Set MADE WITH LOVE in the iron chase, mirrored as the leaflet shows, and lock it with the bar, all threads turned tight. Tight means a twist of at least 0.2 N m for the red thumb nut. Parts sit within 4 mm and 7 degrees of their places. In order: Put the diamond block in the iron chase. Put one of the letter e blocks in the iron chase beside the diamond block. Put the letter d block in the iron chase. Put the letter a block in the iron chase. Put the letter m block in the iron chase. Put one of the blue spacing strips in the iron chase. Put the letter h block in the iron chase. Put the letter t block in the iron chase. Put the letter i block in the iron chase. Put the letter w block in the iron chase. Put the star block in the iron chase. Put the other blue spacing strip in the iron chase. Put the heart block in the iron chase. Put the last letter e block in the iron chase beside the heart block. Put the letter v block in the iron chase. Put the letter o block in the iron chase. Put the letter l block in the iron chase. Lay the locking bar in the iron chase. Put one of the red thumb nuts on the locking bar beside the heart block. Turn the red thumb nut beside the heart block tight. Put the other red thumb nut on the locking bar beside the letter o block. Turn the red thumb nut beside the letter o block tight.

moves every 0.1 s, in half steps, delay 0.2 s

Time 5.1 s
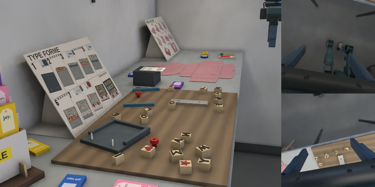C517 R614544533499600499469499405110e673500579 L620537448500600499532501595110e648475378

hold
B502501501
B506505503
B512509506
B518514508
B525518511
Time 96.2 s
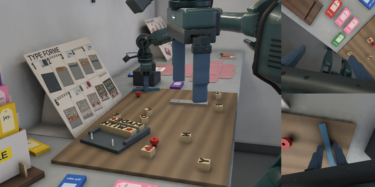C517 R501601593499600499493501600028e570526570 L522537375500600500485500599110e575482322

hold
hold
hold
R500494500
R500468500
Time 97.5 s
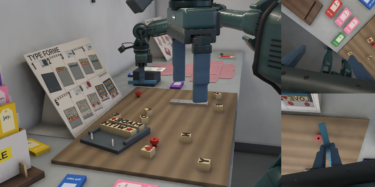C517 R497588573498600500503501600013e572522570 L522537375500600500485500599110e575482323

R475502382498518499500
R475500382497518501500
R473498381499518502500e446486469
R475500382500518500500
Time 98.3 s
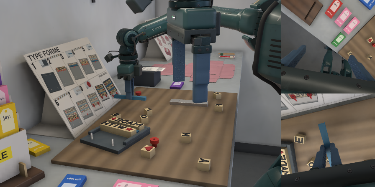C517 R486588522499600500530501596013e553517559 L522537375500600500485500599110e575482323

R473500381499518502500e439492432
R475500382500518500500e441494424
R475500382500518500500e442500416
R475500382498516499500e448502412
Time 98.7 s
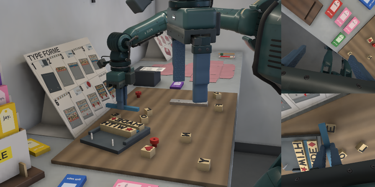C517 R481588496499600499542501591013e539516546 L522537375500600500485500599110e575482323

R475500386498516499500
R482504408499514502500
R489508437499510502500
R493506469
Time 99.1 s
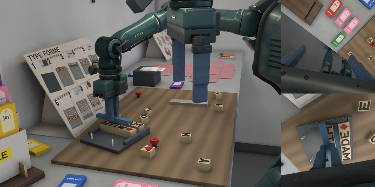C517 R476588471499600499553501585013e528517527 L522537375500600500485500599110e575482323

hold
hold
R500500500
R500502500
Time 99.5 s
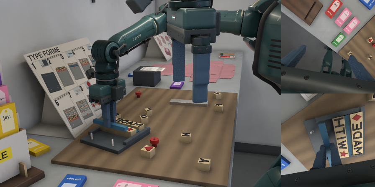C517 R475589466499600499556502583013e525518520 L522537375500600500485500599110e575482323

R500510504
R499518508
R500526506
R499530502
R500524500
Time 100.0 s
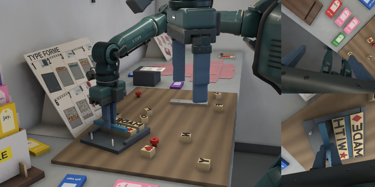C517 R475591466499600499556502583013e525519520 L522537375500600500485500599110e575482322

R500516500
R500512500
R500514500
R499514502
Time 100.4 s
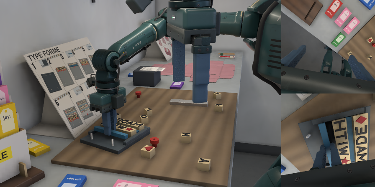C517 R475596467499600499556502583013e525522520 L522537375500600500485500599110e575482322

hold
hold
R498502499500502500510
R498502499500502500506
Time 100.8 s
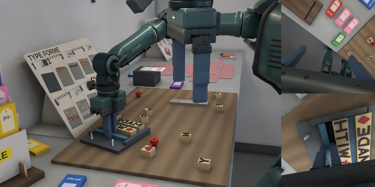C517 R475598466499600499556502583013e525523520 L522537375500600500485500599110e575482322

R500500500
hold
R500498500
R500486500
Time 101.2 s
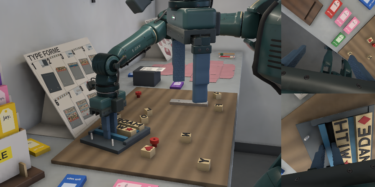C517 R475599467499600499556502583019e525523519 L522537375500600500485500599110e575482323

R500472500
R500464500
R503462499501496498500
R511462489500476500500
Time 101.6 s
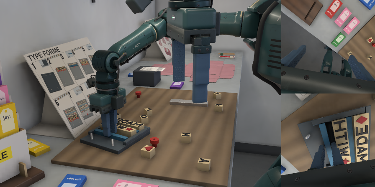C517 R475595467499600499556502583019e525521520 L522537375500600500485500599110e575482323

R525468476500452500521
R545482460500422500500
R558492448499400502500
R562498443499390502500
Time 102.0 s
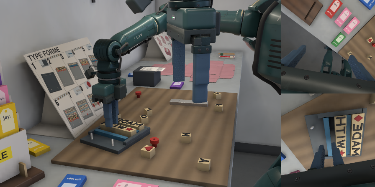C517 R478588464499600499541501591022e526518521 L522537375500600500485500599110e575482323

R562500443500388500500
R564500444502386501500e494498478
R561502445502392501500e494496474
R550512458500412500500e494504478
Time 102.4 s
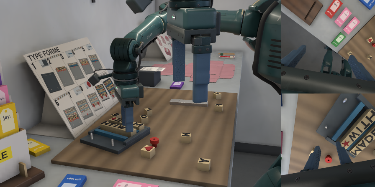C517 R491587453499600499464501593040e525517519 L522537375500600500485500599110e575482322

R534522471500440500500e495508481
R517518485500468500500e497506490
Re499506497
hold
